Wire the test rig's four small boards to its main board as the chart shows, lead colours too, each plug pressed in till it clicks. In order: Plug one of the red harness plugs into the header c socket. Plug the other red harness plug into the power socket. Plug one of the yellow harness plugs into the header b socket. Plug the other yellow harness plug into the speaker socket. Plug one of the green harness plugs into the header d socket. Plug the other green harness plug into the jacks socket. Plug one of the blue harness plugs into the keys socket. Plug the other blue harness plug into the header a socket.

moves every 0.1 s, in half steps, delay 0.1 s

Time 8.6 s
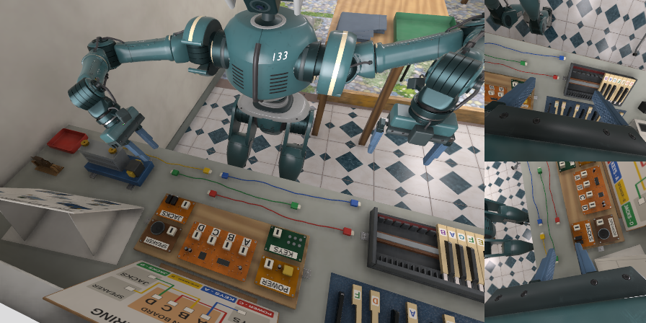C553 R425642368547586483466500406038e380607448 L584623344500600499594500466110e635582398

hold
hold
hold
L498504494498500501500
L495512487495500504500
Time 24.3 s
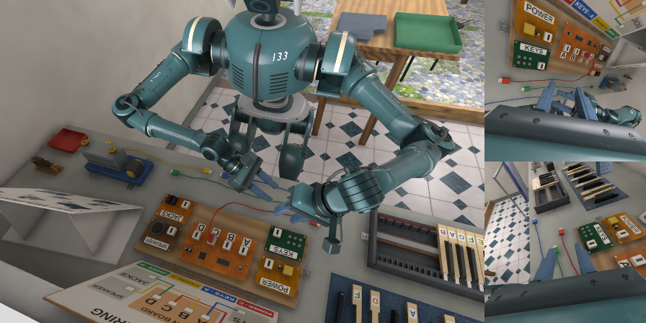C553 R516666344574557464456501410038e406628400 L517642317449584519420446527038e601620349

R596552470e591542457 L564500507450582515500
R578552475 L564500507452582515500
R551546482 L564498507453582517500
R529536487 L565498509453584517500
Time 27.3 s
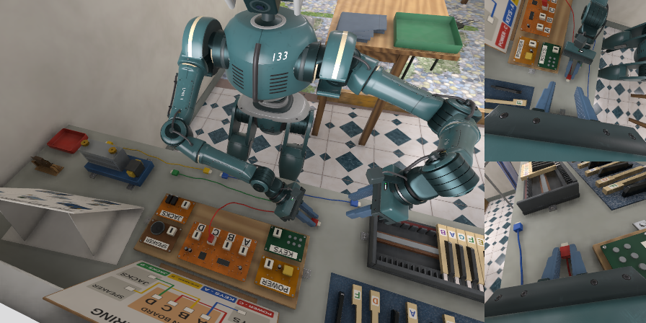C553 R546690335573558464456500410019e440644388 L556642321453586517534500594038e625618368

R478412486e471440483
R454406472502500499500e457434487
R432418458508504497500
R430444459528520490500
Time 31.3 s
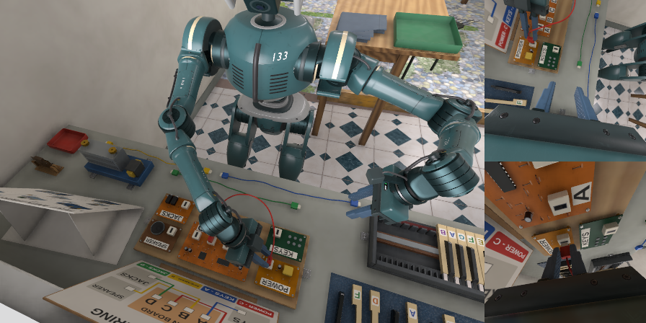C553 R506681302555581481534499594019e446625381 L556642321453586517534499594038e625618368

R500516500
R500520500
R500528500
R500532500
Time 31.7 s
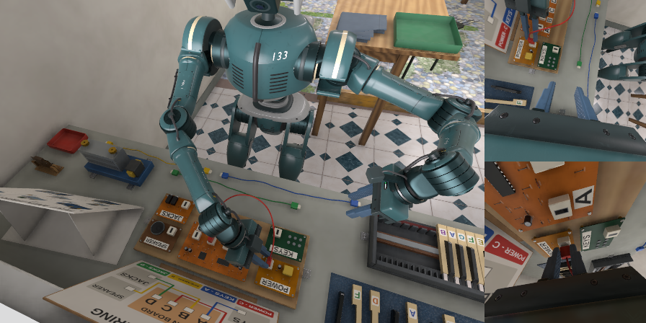C553 R506682302555581481534499594019e446627381 L556641321453587517534500594038e625618368

R500534500
R500532500
R500530500
R500520500
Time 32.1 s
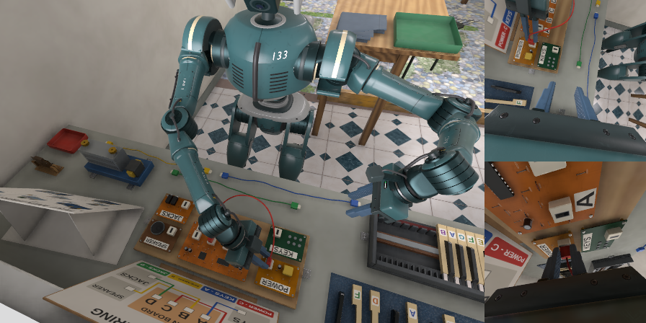C553 R506684302556580480533500594019e447628381 L556641321453587517534500594038e625618368

R500508500
R500506500
hold
hold
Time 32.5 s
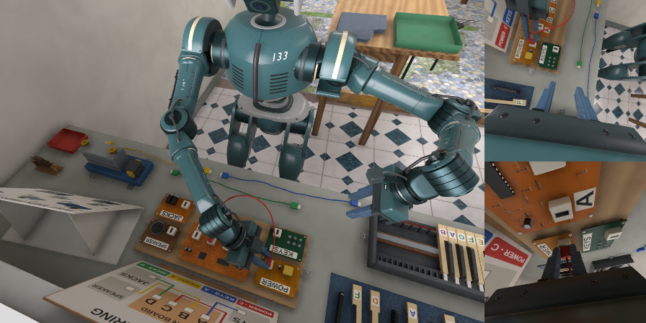C553 R506684302555581481534499594019e447627381 L556642321453586517534500594038e625618368

hold
R500500500500500500500
hold
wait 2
R500500500500500500514
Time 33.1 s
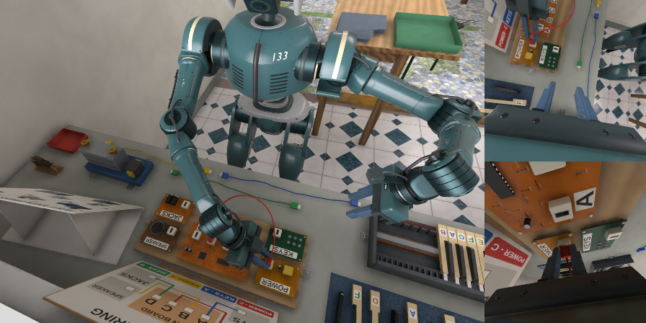C553 R506684302555581481534499594019e446627381 L556642321453586517534500594038e625618368

hold
hold
hold
hold
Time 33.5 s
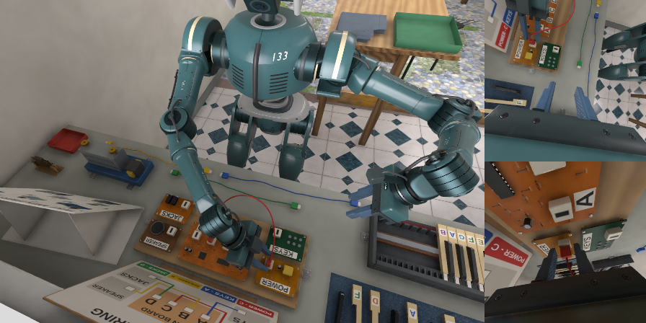C553 R506684302555581481534499594033e446627381 L556642321453586517534500594038e625618368

R494488502
R485470505
R472440510
R461414516
R457394517
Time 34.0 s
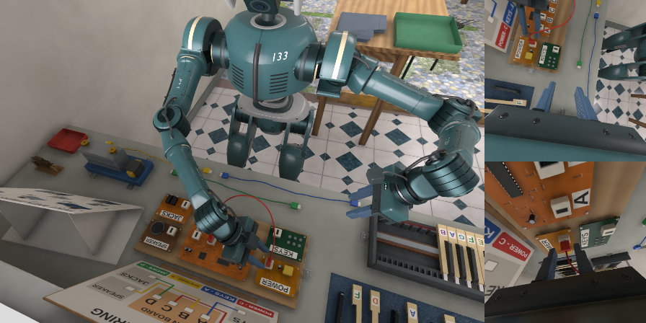C553 R503677303555581481534500594033e440624381 L556642321453586517534499594038e625618368

R459386521500500500505
R460390537498494501500
R460404561492486501500
R465436580476468504500
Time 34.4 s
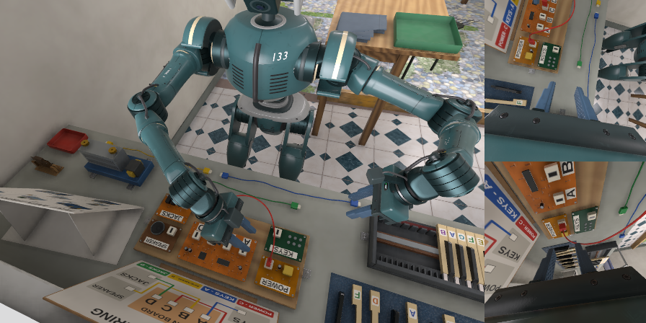C553 R494654309555581480533501595038e426612384 L556642321453586517534499594038e625618368

R471466593462448505500
R480490592452434508500
R485502588446428510500
R488508585442428510500
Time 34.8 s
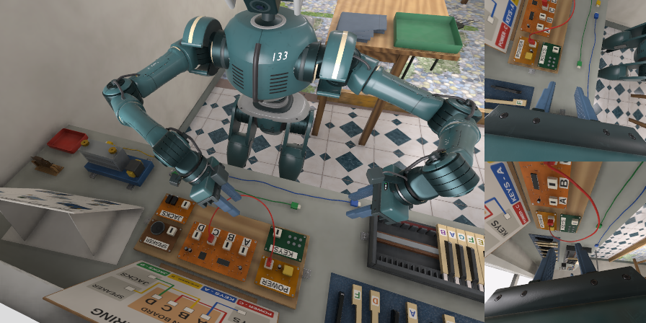C553 R488644327558578479500526597038e408611396 L556642321453586517534500594038e625618368

R487508583440430511500
R486508581440432511500
R487508583440432511500
R487508583439434513500
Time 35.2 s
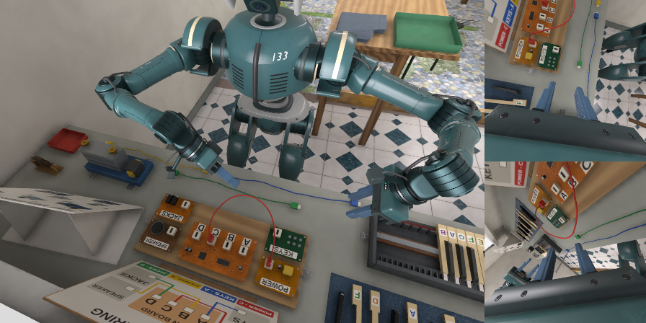C553 R485646345563574476453561564038e396617409 L556642321453586517534500594038e625618368

R486508581437436514500
R482510581437436514500
R477514578437436514500
R467520573435438514500
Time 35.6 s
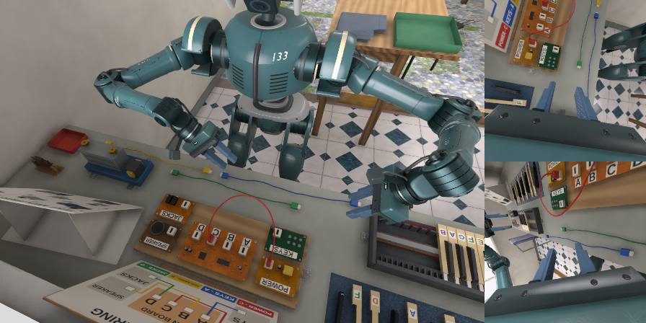C553 R482647362568569474429571503038e387621424 L556642321453586517534500594038e625618368

R460524567433440513500
R455526558433442513500
R450530550435446514500
R444534541440450515500e494494596
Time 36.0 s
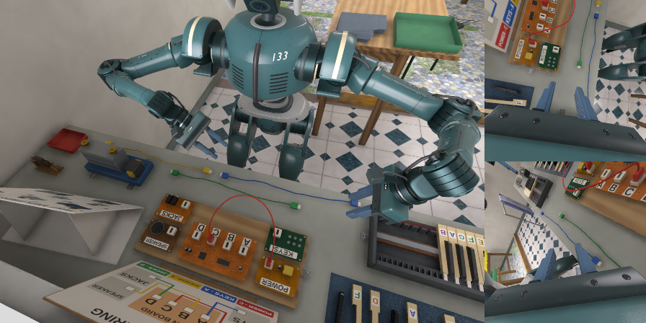C553 R473652377573563472435549441038e381624446 L556642321453586517534500594038e625618368

R439538537441454514500e501498593
R431544533449460512500e505490585
R417556536463470509500
R415568536477482506500
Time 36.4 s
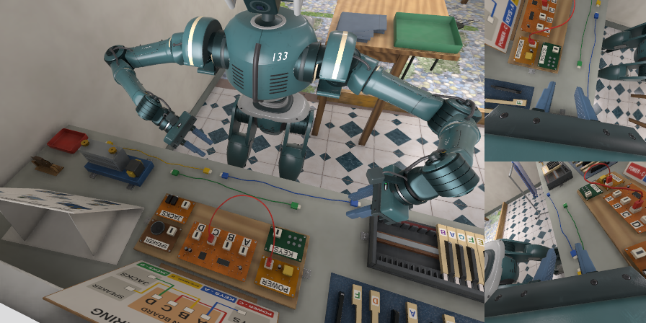C553 R460660385576558471457511410038e381622466 L556642321453586517534500594038e625618368

R437576526488492502500
R466574516
R489556506
R504536499
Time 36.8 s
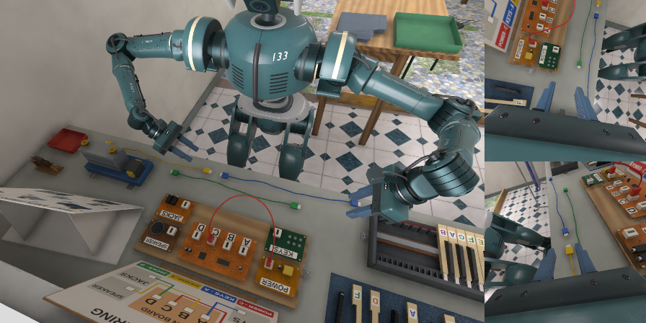C553 R447675391577557471464500407038e382617474 L556642321453586517534500594038e625618368

R509522497
R508514497
R504508499
R502506499
